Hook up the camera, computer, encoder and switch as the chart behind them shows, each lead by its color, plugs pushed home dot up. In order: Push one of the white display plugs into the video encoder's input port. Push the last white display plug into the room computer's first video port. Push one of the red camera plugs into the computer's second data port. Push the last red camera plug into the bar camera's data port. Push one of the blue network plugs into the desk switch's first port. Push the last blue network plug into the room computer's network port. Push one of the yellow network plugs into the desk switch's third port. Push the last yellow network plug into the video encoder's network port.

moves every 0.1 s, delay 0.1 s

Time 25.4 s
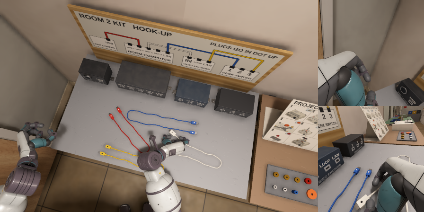C574 R520782288505582557599502488022t524529634i525588635m508554593e532765156 L379721290533570563589499454014t524466634i526418636m509445593e316730163

R498484482
R499491489
hold
R500500500
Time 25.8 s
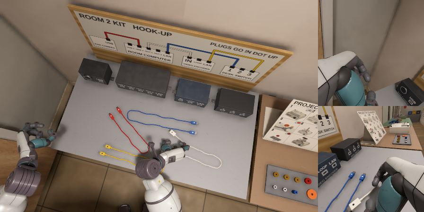C574 R519776282505582557599502489022t524529634i525588635m508554593e532765152 L379721290533570563589499454014t524466634i526418636m509445593e316730163

hold
hold
R501500500500498500500t500504500i500496500
R502500501501494500500t500505500i501495500
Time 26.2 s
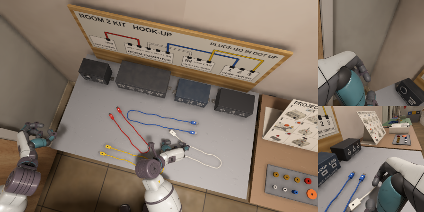C574 R519776282505582557599502489022t524529634i525587635m508554593e532765152 L379721290533570563589499454014t524466634i526418636m509445593e316730163

R504501501502490500500i501495500e525494490
R506501502502486500500i500497500
R507501502502484501500t500502500i500498500
R507500503503483501500
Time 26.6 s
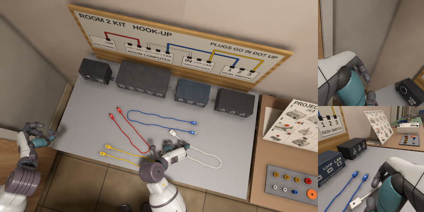C574 R521776283496581558600501505014t524534634i526582635m508554593e544762147 L379721290533570563589499454014t524466634i526418636m509445593e316730163

R506501502503483501500t500500499i500497499m500500499
R506501502503483501500t500505497i501493497m500500497e542480486
R506500503503483501500t500499500i500499500m500501500
R506501503503483501500t500500501i500503501
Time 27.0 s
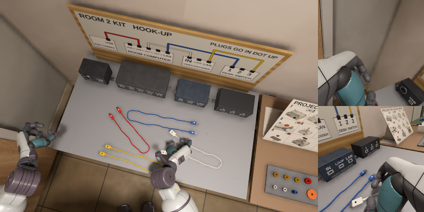C574 R523776284481578559596502528009t524536632i527577633m509554591e561754142 L379721290533570563589499454014t524466634i526418636m509445593e316730163

R507502503502483502500
R507501503502483502500m500500501
R507501503503483502500e543469496
R507501503503483502500
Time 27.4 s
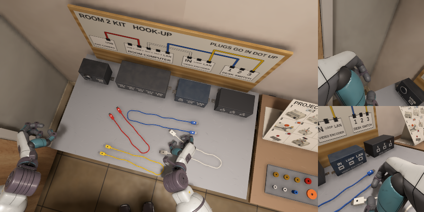C574 R525776285468576556588502548013t524535634i526581635m508555593e573747140 L379721290533570563589499454014t524466634i526418636m509445593e316730163

R506501503502485502500
R504501502501488502500
R503501501501493501500
hold
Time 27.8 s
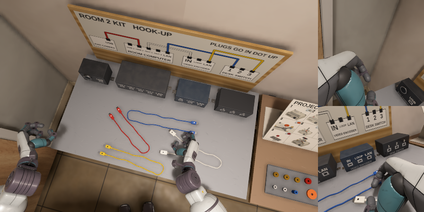C574 R527777286454573550575502566013t524535634i526582635m508555593e589734140 L379721290533570563589499454014t524466634i526418636m509445593e316730163

R500500500
hold
hold
R498502503500502500500t500497499i499503500
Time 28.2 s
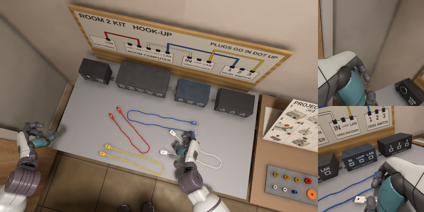C574 R527776287453573550574502567013t524535634i526582635m508555593e589734140 L379721290533570563589499454014t524466634i526418636m509445593e316730163

R495506507501506500500
R491511511501510500500t500497500
R488515515501513499500e453538506
R487517516501513499500e452535509
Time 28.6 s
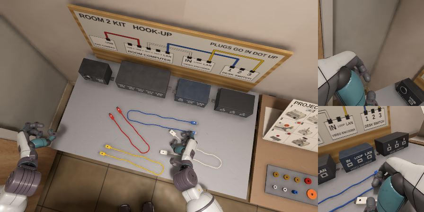C574 R524781291460573556582501557017t524532633i525584635m508555593e576745141 L379721290533570563589499454014t524466634i526418636m509445593e316730163

R489518514501512499500e457528509
R492517510501508500500e469519506
R495516506e482511503
R498514503500501500500e491506501
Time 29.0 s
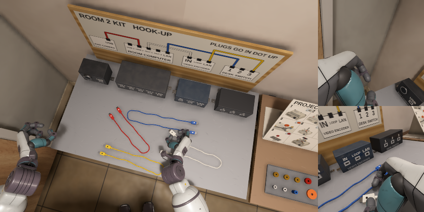C574 R521787295467572560588501547017t524532633i525585635m508555593e564753144 L379721290533570563589499454014t524466634i526418636m509445593e316730163

R499510503e495503501
R499507502e497501501
hold
hold
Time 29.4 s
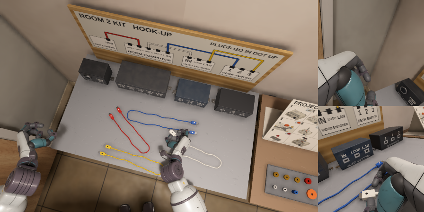C574 R521791296467572561588501547017t524532633i525585635m509554593e561754144 L379721290533570564589499454014t524466634i526418636m509445593e316730163

hold
Rt499504500i500496500
Rt500505500i501495500
hold
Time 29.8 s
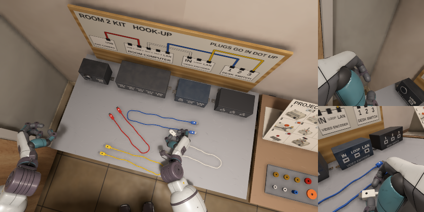C574 R520791296467573561588501547015t525534633i526583635m509554593e561754145 L379721290533570563589499454014t524466634i526418636m509445593e316730163

Ri501495500
Ri500495500
Rt499497500i500495500
Ri500495500
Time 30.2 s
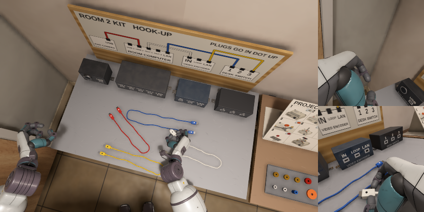C574 R520791296467573561588501547009t525537633i526578635m509554593e561754145 L379721290533570563589499454014t524466634i526418636m509445593e316730163

Rt500504498i501495498m500500499
Rt501515494i503487493m500500497
Rt502524490i504480488m500500496
Rt502524489i504479488m500500496
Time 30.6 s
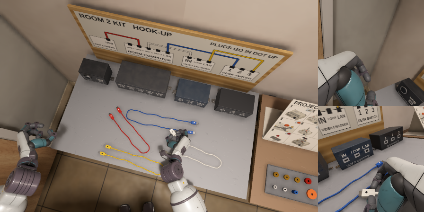C574 R520791296467573561588500547006t525538632i527575635m509554590e561754145 L379721290533570563589499454014t524466634i526418636m509445593e316730163

Rt502523489i503478487m500500496
R500501500m500500496
Rt503524488i504477487m500500496
Rm500500496
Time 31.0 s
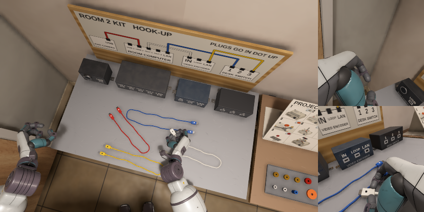C574 R520791296467572561588501547005t525539633i528575635m509554585e561754144 L379721290533570563589499454014t524466634i526418636m509445593e316730163

hold
R500499500i505476486m500500496
R500493500
R501487501500501500500
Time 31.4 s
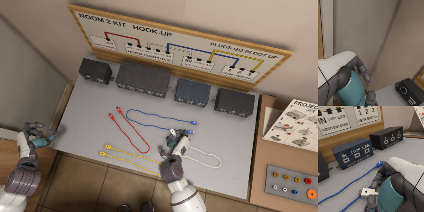C574 R520790296467573561588501547005t525539633i527574636m509555580e561754145 L379721290533570563589499454014t524466634i526418636m509445593e316730163

R501482504500504500500t502522489i504478488m500501498
R501484509499507500500t501518491i503482490m500501497e488508514
R502489516498512499500t501514494i502486493e477513522
R504495521498515499500t501512495i502488494m500501499e466516528
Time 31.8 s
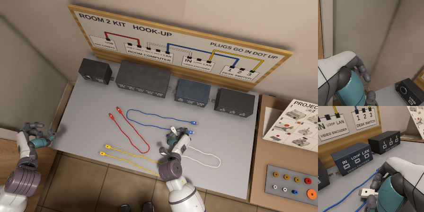C574 R521784299472573562591501540006t524539633i526574636m509555578e559756147 L379721290533570563589499454014t524466634i526418636m509445593e316730163

R503497524498518499500t502515493i503485492e459517532
R504501523497519499500t502517492i503483491m500500501
R503500524498519499500t502520490i504481489
R503499525498519500500t503522489i505479487m500500501
